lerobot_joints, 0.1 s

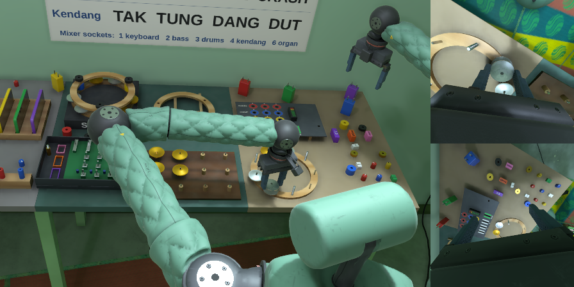R joints 109 30 -93 72 -76 101 -94, 922 -173 281, 0 0 -100, -68 -73 0, 110. L joints 96 42 -95 124 93 -86 -73, 613 87 35, 0 0 -100, -43 90 0, 48. Torso joints 512. Base. Camera -487 271 1166, 74 1 -67, 10 -99 10
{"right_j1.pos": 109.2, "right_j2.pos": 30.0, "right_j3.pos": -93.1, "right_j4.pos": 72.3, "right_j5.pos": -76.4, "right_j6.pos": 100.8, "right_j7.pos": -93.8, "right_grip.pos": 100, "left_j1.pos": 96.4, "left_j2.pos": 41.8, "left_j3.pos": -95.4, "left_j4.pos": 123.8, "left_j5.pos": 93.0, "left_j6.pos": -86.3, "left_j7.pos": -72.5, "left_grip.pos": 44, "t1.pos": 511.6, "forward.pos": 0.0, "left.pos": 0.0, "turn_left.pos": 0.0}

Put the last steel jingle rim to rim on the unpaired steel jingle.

{"right_j1.pos": 109.2, "right_j2.pos": 30.0, "right_j3.pos": -93.1, "right_j4.pos": 72.3, "right_j5.pos": -76.4, "right_j6.pos": 100.8, "right_j7.pos": -93.8, "right_grip.pos": 100, "left_j1.pos": 96.3, "left_j2.pos": 41.8, "left_j3.pos": -95.5, "left_j4.pos": 123.9, "left_j5.pos": 92.9, "left_j6.pos": -86.2, "left_j7.pos": -72.5, "left_grip.pos": 39, "t1.pos": 511.6, "forward.pos": 0.0, "left.pos": 0.0, "turn_left.pos": 0.0}
